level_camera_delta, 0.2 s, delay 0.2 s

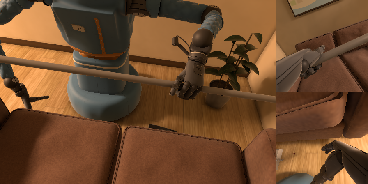R -493 1002 784, 78 55 29, -20 66 -72, 96, tips 17 -13 122, 29 106 123, 6 107 125, -18 107 121. L 169 533 476, -34 91 -23, -3 24 97, 0, tips 66 -96 78, 24 -40 79, 6 -37 69, -13 -37 60. Camera 1296, 5 73 68, 100 -6 0

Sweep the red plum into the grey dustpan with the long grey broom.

R500500500i500500500m500500500r500500500 L586487513478484519500t501501501i500500496m500497498r500499495
